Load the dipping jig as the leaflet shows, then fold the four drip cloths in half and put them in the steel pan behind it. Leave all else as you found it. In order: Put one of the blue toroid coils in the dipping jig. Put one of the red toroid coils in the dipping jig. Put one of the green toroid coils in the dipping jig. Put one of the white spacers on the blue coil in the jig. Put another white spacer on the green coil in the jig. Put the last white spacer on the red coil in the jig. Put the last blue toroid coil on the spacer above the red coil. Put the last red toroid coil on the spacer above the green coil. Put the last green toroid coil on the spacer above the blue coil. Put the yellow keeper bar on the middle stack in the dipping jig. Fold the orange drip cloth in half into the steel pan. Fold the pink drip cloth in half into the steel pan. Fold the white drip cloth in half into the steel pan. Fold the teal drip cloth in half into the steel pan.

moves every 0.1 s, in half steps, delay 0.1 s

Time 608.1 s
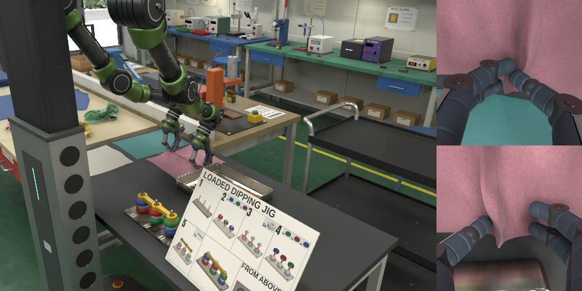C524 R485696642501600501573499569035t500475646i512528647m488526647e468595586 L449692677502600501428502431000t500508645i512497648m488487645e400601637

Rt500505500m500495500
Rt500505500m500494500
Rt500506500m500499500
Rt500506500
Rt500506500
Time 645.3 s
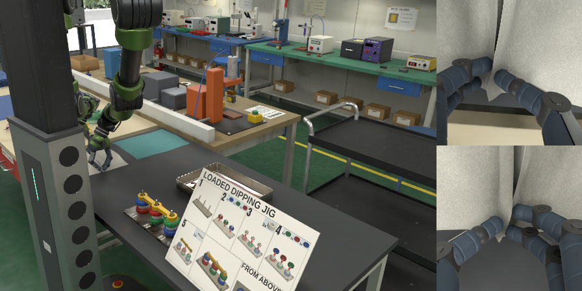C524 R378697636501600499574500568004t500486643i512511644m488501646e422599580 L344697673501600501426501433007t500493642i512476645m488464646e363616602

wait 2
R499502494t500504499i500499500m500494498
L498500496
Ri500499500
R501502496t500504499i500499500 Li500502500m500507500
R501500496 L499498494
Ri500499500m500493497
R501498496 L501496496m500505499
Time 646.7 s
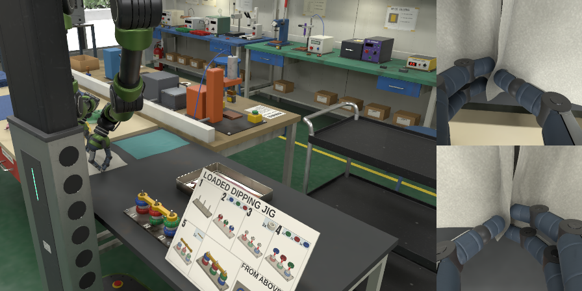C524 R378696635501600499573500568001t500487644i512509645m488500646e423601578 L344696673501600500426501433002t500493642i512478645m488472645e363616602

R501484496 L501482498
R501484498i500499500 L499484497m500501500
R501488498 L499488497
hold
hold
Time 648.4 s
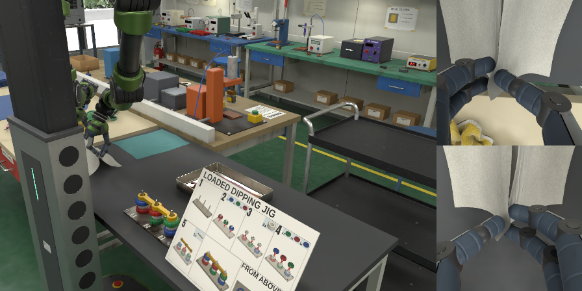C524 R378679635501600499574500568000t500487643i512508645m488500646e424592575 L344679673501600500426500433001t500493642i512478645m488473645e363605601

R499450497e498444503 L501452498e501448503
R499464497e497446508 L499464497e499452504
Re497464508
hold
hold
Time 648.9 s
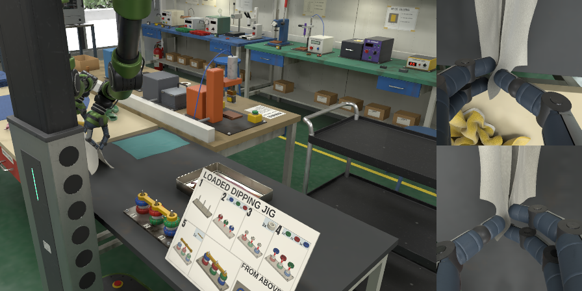C524 R378671635501600499573500568000t500487643i512508645m488500646e424581576 L344671673501600500426500433001t500493642i512478645m488473645e363595601

hold
R504488501506500499500 L503488499504500498500
R506478502511502495500 L507478500507500493500
R511464505514502490500 L514464505512500489500
R517456507517502485500 L520456506515500486500
R528450512517500483500 L528450512517500483500
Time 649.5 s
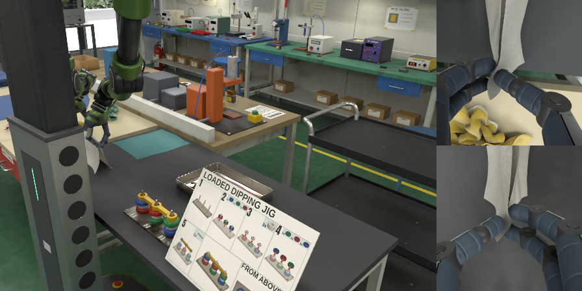C524 R379669636503600503574495567000t500487643i512508645m488500646e425583573 L345668674504600503426505433001t500493642i512478645m488473645e363594599

R536452518518500481500 L535452517518500481500
R547458520516500480500 L547458520516500480500
R556466521517500483500 L556464521515500481500
R568472521514500483500t500504499 L567470522514500483500
R576474521513500485500 L574474520515500486500
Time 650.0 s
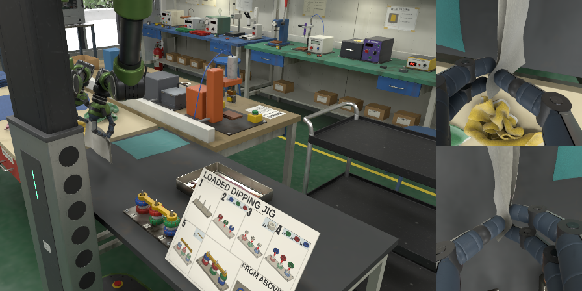C524 R387660640516598515572478566000t500487643i512508645m488500646e428586567 L353660678516598515428522434001t500493642i512478645m488473645e363594595

R582478518512498486500 L581478517513498485500
R585480517512498486500 L585480515512498486500
R587482514511498488500 L587482511511498488500
R588484510510500490500 L586484509510500490500
R584486505508500491500t500504499 L583486504510500490500
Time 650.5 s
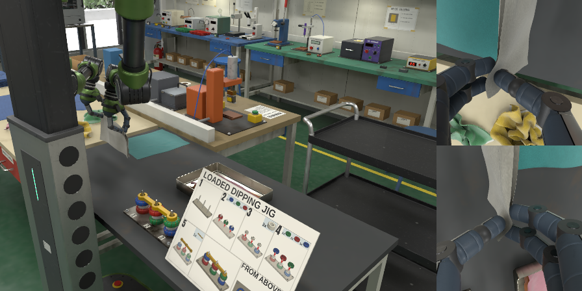C524 R404655645525594524569466564000t500487644i512508645m488500646e433588563 L370655682525594524431535436001t500493642i512478645m488473645e361594594

R580488500508500491500 L579488499507500490500
R577490495508498491500 L575488493506498492500
R574490491506498492500t500505499i500499500 L573488490506498492500
R573490485506498492500 L572490484507498493500i500501500
R574490481505500493500t500505498 L572490480506500492500
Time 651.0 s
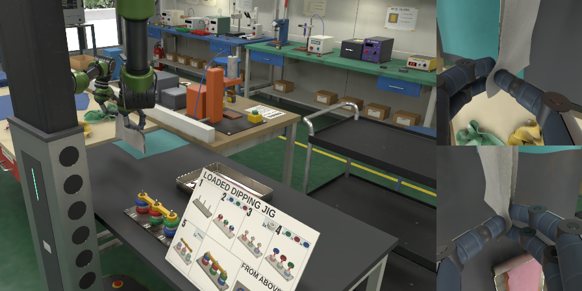C524 R421653646530591529566458562000t500488644i512508645m488500646e438591557 L386653683530591529434542437001t500493642i512478645m488473645e359594594

R576490477506500495500 L575490476505500493500
R579492474506500495500i500499500 L574490473505500493500
R578492471505498493500 L576492470506500495500
R578492469505498493500 L576492467506500495500
R577492466505498493500 L578492464505498493500
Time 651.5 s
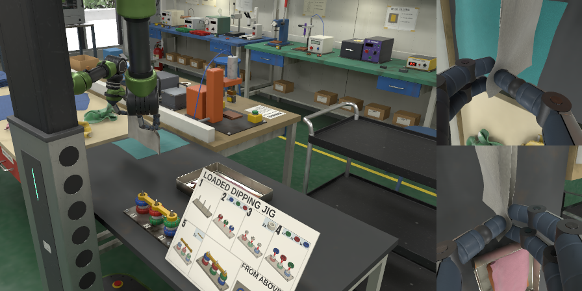C524 R437651642533589533564453561000t500488644i512507645m488501647e442593549 L402651678534588533436547439001t500493642i512478645m488473645e356593593

R580492465i500499499 L578492461503498495500
R579494462503500495500 L577492459503498495500
R581494461503500495500 L576494460
R579496460 L577494459503500495500
R577496459502498497500 L576494457
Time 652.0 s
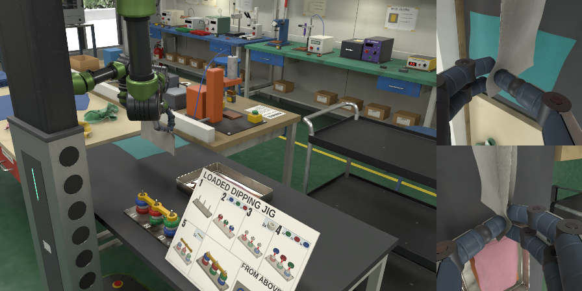C524 R453650635536586535562450560000t500488644i512507644m488501647e445594540 L418650671536586536438551440001t500493642i512478645m488473645e354594595

R576496457502498497500 L576494457502500497500
R576496457 L574496456
R576496457502500497500 L574498456499498497500
R574496459 L572498455
R573498458501500498500 L571498457
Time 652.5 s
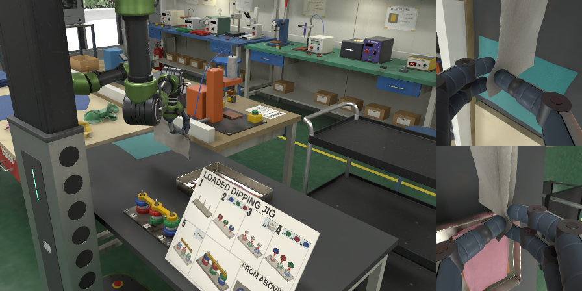C524 R469649627537585537561448560000t500488644i512507644m488501647e445594532 L434649663537585537440552440001t500493642i512478645m488473645e355594600

R572498460 L568498457501500498500
R571500457 L568498457
R571500457501498498500 L568498457
R570500458 L570498456
R570498458 L570498456498498499500
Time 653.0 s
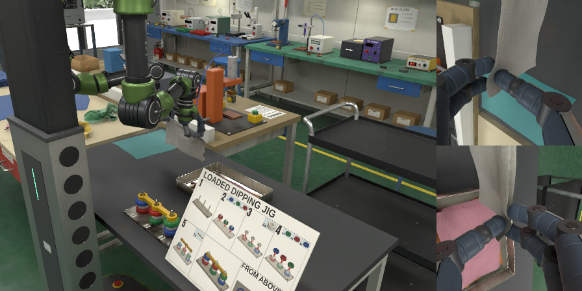C524 R485649619537585538560447560000t500488644i512507644m488501647e443594528 L449649654537585538440553440001t500493642i512478645m488473645e361594605

R568498457 L570498456
R570498456498500499500 L568498457
R570500456 L568500455
R570500456 L568500455500500500500
R568500455 L566500453
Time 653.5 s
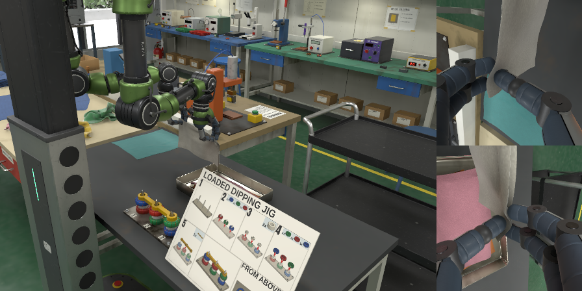C524 R500649610536585538559447561000t500488644i512507644m488501647e442594527 L463649645537585538441553439001t500493642i512478645m488473645e371594608

R568498455500498500500 L566498453
R568498455 L565498452497498501500
R568498455 L567498452
R569500453497500501500 L567500452
R567500452 L566500451
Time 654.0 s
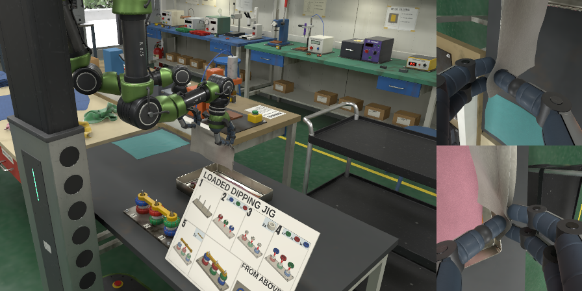C524 R514649601536585539559447561000t500488644i512507644m488501647e443594530 L478649636536585538441553438001t500493642i512478645m488473645e383592609

R566500451497500501500 L566500451499500502500
R566498451 L564500449
R566500451497500501500 L564498449
R564500449 L561500450497498501500
R558500455497498501500 L555500453
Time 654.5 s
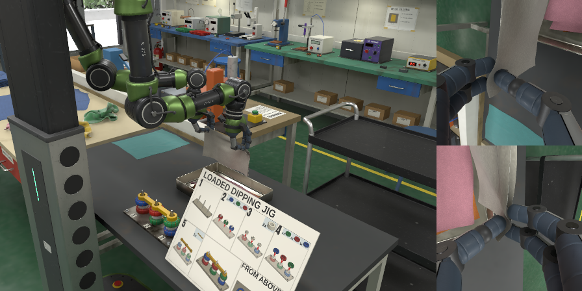C524 R528649591535586538559449562000t500488644i512507644m488501647e447594533 L492649626535586538441552438001t500493642i512478645m488473645e397588608

R547498460 L547500460
R538498470 L534498468497500501500
R526498477 L524498475
R515498486 L513498485
hold
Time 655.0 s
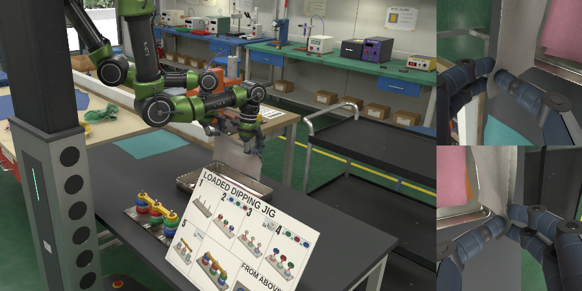C524 R539650583534586537559450563000t500488644i512507644m488501647e452594535 L502650617534586537441550437001t500493642i512478645m488473645e407583606

hold
L497498501
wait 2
R497498501499500502500
hold
L494498501
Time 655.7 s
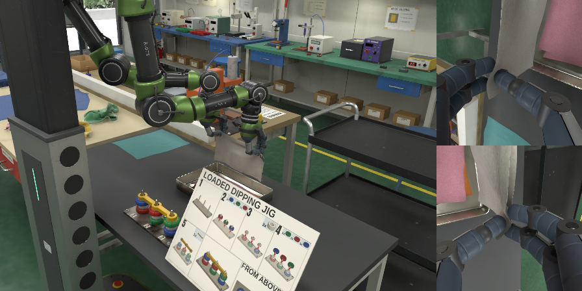C524 R540650582534586537559450563000t500488644i512507644m488501647e453594536 L503650617534587537441550436001t500493642i512478645m488473645e408583606

hold
hold
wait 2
L497498501
R498502499 L497502501
R498514499e500514500 L497514501e502514501
